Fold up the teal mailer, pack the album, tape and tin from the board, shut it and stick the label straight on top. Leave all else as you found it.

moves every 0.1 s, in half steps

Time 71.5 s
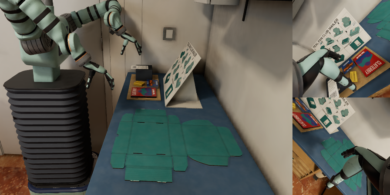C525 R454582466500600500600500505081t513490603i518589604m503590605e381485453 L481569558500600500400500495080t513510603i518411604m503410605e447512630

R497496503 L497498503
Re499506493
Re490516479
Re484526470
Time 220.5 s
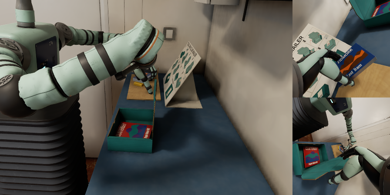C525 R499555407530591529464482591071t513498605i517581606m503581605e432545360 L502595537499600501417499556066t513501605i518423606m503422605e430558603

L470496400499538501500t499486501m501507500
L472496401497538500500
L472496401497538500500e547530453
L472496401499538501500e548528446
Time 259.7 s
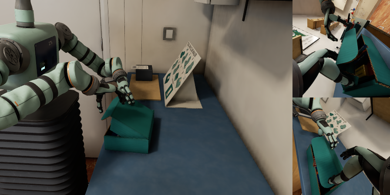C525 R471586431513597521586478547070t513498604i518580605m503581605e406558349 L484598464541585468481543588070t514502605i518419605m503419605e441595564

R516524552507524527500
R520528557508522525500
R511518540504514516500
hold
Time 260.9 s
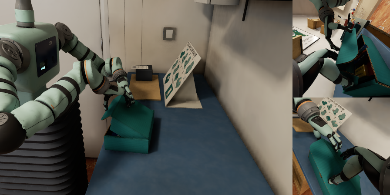C525 R474592441499597525594492532070t513498604i518580605m503581605e421566357 L484598464541585467481543588070t513502604i518419606m503419605e440595564

R497496506494502514500t500507500i500494500m500494500 L528488511506508503500i500502500e527470507
R494498508490504524500t500512500i500489500m500488500 L558480518513514504500
R497502508492502517500t500513500i500493500m500488500 L568492509517520506500i500500499
R497506506t500511500i500503500m500488500 L565508494520524508500
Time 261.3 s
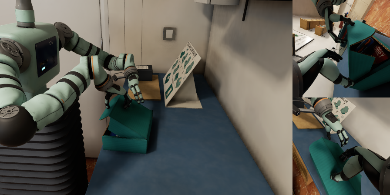C525 R473592443488597520595505531050t513509604i518572605m503571605e426563359 L496598465534590472490533594069t513502604i518421605m503419605e449585565

R497504503500500500500t500510500i500493500m500497500 L561512487523524509500i500498500
R496500501501500499500t500506500i500493500 L559512486523524509500
R494498503503500494500 L559514486523524509500
R493496504504500490500t500505499i500495499m501497500 L558518482523524509500
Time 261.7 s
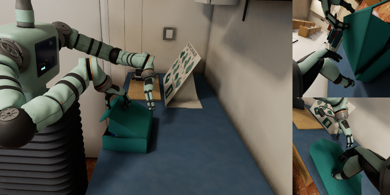C525 R473593443491597522595502531042t513513605i518567605m503569605e426564359 L509602462523596482507516598070t513502604i518419606m503419605e460572554

R492496506506500489500t500506499m501496500 L544530468518520507500
R490496504506500489500i500496500m500496500 L527542453513516504500
R490494504506500486500 L506548443507508501500
R492494503506498486500t500503500 L490546445
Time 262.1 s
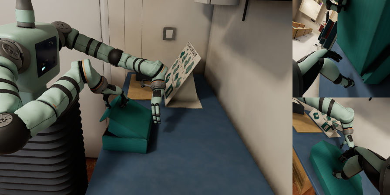C525 R472592443500597526595491531034t513518604i518563605m503565605e422566358 L514612451518598488517509598070t513502604i518419606m503419605e463569534

R494496503t500505500i500496500m500497500 L484528467
R496498504503500497500m500497500 L483508492
R499500504507498490500t499495500i500502500m500500501e477524497
R499504501510496482500t499494500i500503500m500501500 L497498503500500500500
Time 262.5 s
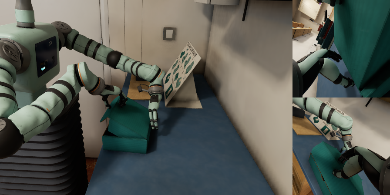C525 R471592444507595530593484532032t513517604i518562605m503563605e418569357 L512614449519598488516509598070t513502604i518419606m503419605e462571531

R497504500508498486500t499493500i500504500
L497496500
Rt499497501i500501500
Ri500499500
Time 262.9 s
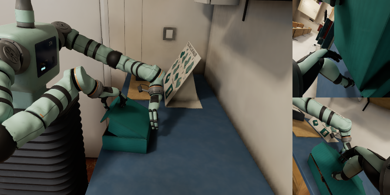C525 R471593443510594533593479532040t513512605i518565605m503564605e414572356 L512614449519598489516508598070t513502604i518419606m503419605e462571531

R497498503501500496500i500499500
R497500500507500484500t499501500 L497496503499502499500
R499504499513498476500t500502500 L497494503
R501508496518494473500t500503499
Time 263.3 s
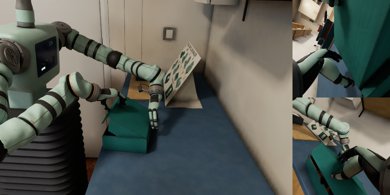C525 R472593443521590539589466531040t513511605i518564605m503564605e408576356 L512614449519597488517509598070t513502604i518419606m503419605e462571531

R507510496520492475500t500504499
R511510497514492483500
R514510500510494490500t499503500
R514510500508494492500t498503500
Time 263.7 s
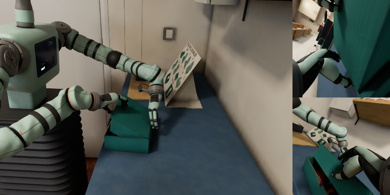C525 R474595443528582549583453531038t514513604i518564605m503564605e400580355 L512614449519597488517509598070t513502604i517419606m503419605e462571531

R511508500510492490500
R507508499516488487500
R501508499517488486500t497503500
R496512501506496486500
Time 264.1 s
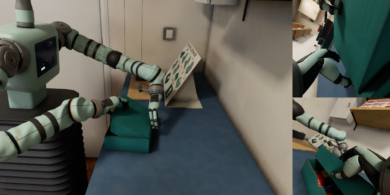C525 R475597442531575559576443532037t514515604i518564605m503564605e396580354 L512614449519597488517509598070t513502604i517419606m503419605e462571531

R490516504493506487500 Li501500499
R489518506487510487500t496502500
R490520507486510489500
R492518506484512490500
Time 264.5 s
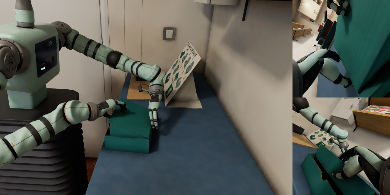C525 R474601443541576550573440533037t513515605i518564605m503565605e390589359 L512614449519597488517509598069t513502604i517420605m503419605e462571531

R492516506482514496500t497502500 L497494500
R493512507479516507500 L499482501i502499500
R493506507477518514500 L501472501
R493504507477516517500m500498500 L504468501i501499500
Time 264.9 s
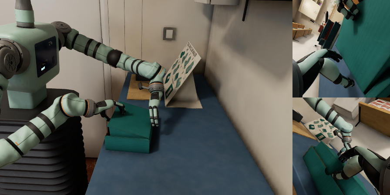C525 R472604443542585532580449531040t512513605i518565605m503566605e389597365 L512610449519597488517509598070t513502604i519419605m503419605e463570531

R496504507480514517500t498504499m500497500 L503470503
R496506507483510517500t499504499m500496500 L503470503i499500500
R494506506483508517500t500503499 L503468500
R494508506483506517500 L503468500
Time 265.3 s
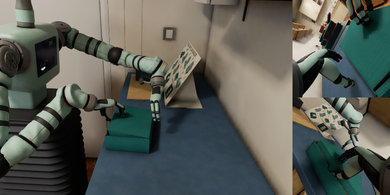C525 R471606444533593518588463531034t510518604i518564605m503565606e397600370 L514604449519597488517509598070t513502604i518419605m503419605e464566531

R496508504486506517500t501500500m501496500 L501468501
R499510504487506518500t502497501 L501468501
R499512504487504518500t502495501 L501468501
R499514504487504516500t503493501 L504468501
